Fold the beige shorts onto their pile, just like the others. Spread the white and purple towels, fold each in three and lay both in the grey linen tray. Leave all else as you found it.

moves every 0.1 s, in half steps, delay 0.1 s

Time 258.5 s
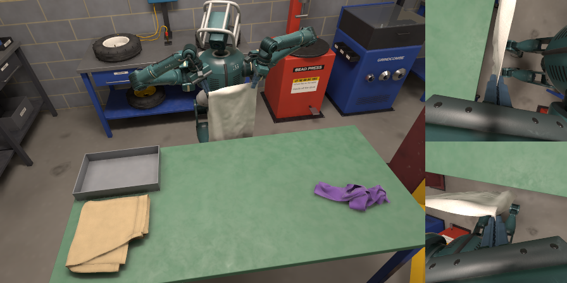C543 R482681535530595501417527452002e399662541 L538681542470595497488499599002e611640591

R500546491500500504500 L503546490499500497500
R501546489500500504500 L504546489500500496500
R502546488 L504546489
R502548488499500502500 L504546489501500498500
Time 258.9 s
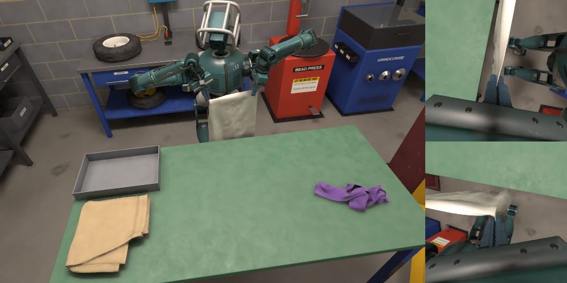C543 R482691533527596501416524452002e398666540 L539691540473596497488500599002e612642589

R502548483499500502500e496514498 L504548484e500508488
R503548479499500502500 L504550480
R503550474 L503550474
R505552471 L503550470
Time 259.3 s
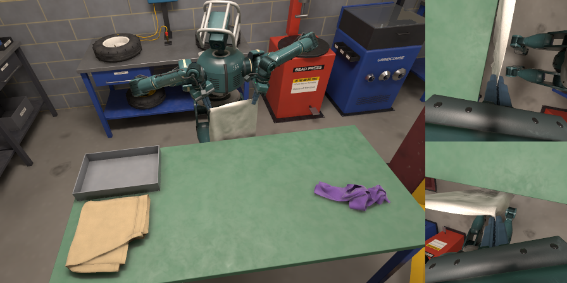C543 R482702529526597501416523452002e397670539 L540702536474596497488500599002e612644585

R504550468 L504550468
R503548465 L503550465
R503546461 L503546461
R504546459 L504544459
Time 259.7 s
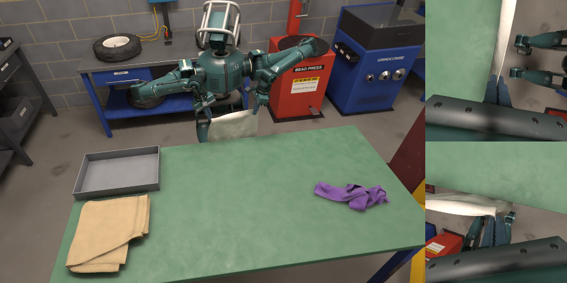C543 R483713522526597501416523452002e397676538 L540713529474596497488500599002e611648579

R505542457e508512490 L505542457e486512472
R505536457 L505538457e485512473
R506532455 L505532457
R505530455 L505528455
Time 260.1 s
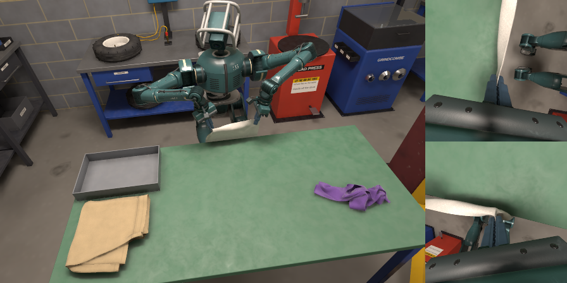C543 R484722512526597501416523452002e399680535 L541722519474597497488500599002e609652572

R506528451 L506528451
R506526448 L506526448
R507524447 L507524447
R507522447 L507522447
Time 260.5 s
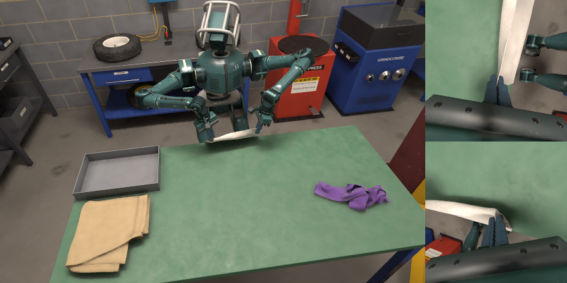C543 R486728501526597501416523452002e403683532 L543728508474597497488500599002e605657566

R507520447e528502483 L507518447
R507518447 L505516446
R507512447 L506514448
R506514448500500500500 L506514448
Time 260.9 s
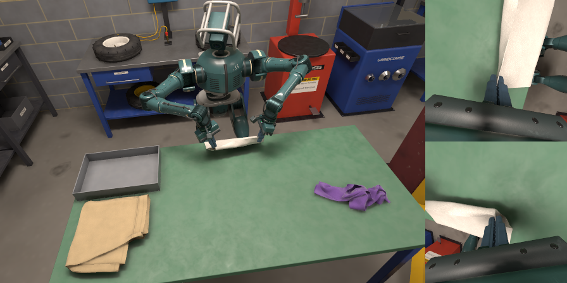C543 R487732490526597501416523452002e408685529 L544732496474597497488500599002e601662559

R505510450 L506512451
R505510453 L505510453
R506510455 L505508455
R506508455 L505510455500500500500
